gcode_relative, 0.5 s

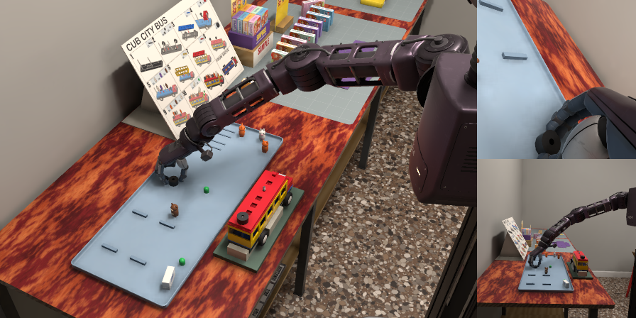R 635 -239 19, 0 -1 -100, 99 16 0, 24, tips 12 20 105, 20 57 106, 5 57 105, -8 34 55, -18 33 50. Base. Camera 370 767 987, 7 -75 -66, -100 -10 0

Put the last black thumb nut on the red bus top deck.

G91 G1 X0.0 Y0.0 Z0.0 A0.0 B0.0 C0.0 S5.5
M100 (thumb) 1.3 9.4 -2.7
M100 (index) -0.2 -3.5 -1.1
M100 (middle) 0.2 -3.6 -1.2
M100 (ring) 0.1 0.2 -2.1
M100 (little) -0.1 0.1 -1.0
